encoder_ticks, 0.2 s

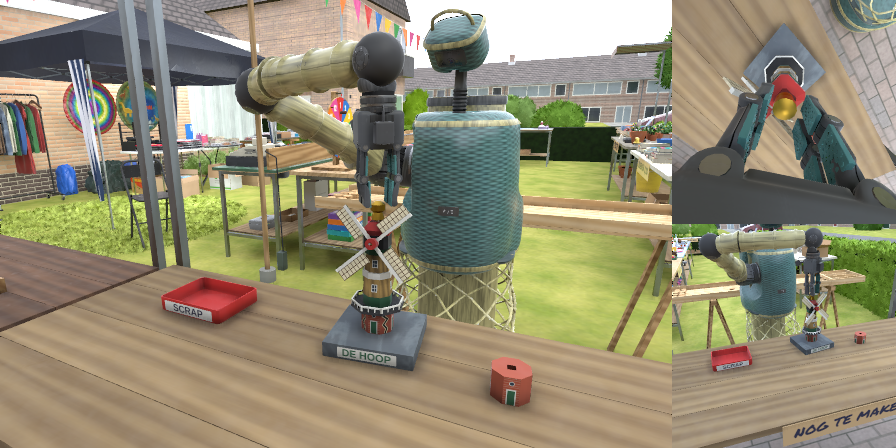R joints 121 31 76 95 -64 -91 -150, 733 -55 295, 0 0 -100, -51 86 0, 35. Torso joints 461. Camera 1470 169 437, -89 -37 -25, -38 92 -2
3426,2401,2918,3130,1325,1012,346,35,461

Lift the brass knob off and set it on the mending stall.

3460,2392,2876,3126,1354,1033,632,35,459
